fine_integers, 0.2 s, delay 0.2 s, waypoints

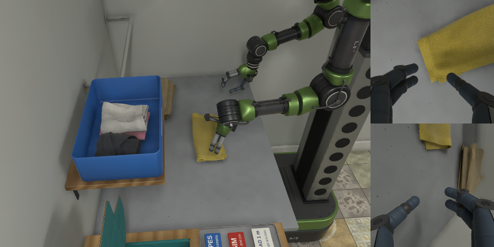R 347 -174 88, 73 4 -68, 68 0 73, 42, tips 0 -30 146, 12 29 147, -12 29 147. L 442 194 82, 23 0 -97, -43 -90 -10, 47, tips 0 33 146, 12 -32 147, -12 -31 147. Base. Camera 574 1041 1001, -1 -73 -68, -100 4 -3
34660,-17434,8799,17321,17672,7918,4188,0,-3001,14562,1151,2897,14678,-1152,2897,14667,44177,19385,8187,-29894,7018,-3559,4722,0,3289,14553,1152,-3155,14674,-1151,-3132,14700,0,0,0

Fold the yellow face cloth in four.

34157,-18745,8777,17148,17444,7944,4370,0,-3016,14562,1152,2995,14678,-1152,2956,14666,44770,19510,8000,-30665,5112,-2872,4905,0,3387,14553,1152,-3253,14674,-1151,-3229,14700,-9,73,2
